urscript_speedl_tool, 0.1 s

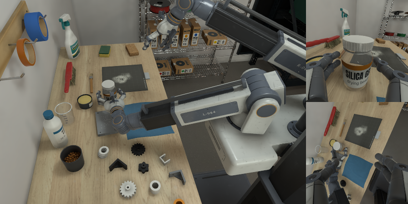R 27 508 857, -43 89 15, 78 28 56, 86, tips 0 -52 146, 12 51 146, -12 51 146. L -188 743 805, -35 14 93, 94 -1 35, 80, tips 0 48 145, 12 -48 147, -12 -48 147. Camera 817, 3 70 71, 100 -4 0

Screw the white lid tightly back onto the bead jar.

speedl(in_tool([0.000, 0.000, 0.000, 0.00, 0.00, 0.00]), a=5) # right
rq_move(80) # right
set_thumb([0.000, 0.000, 0.000]) # right
set_index([0.000, 0.000, 0.000]) # right
set_middle([0.000, 0.000, 0.000]) # right
speedl(in_tool([0.085, -0.004, -0.139, 0.00, 0.00, 0.00]), a=5) # left
rq_move(83) # left
set_thumb([0.000, 0.000, 0.000]) # left
set_index([0.000, 0.000, 0.000]) # left
set_middle([0.000, 0.000, 0.000]) # left
